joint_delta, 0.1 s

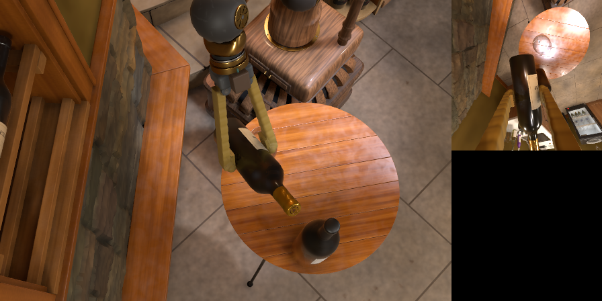R joints -18 3 93 23 64 -58, 697 336 1342, 22 43 -87, -93 36 -5, 73. Camera 990 539 2320, -25 -23 -94, -67 74 0

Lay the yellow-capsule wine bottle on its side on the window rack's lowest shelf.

R500521443408525578490
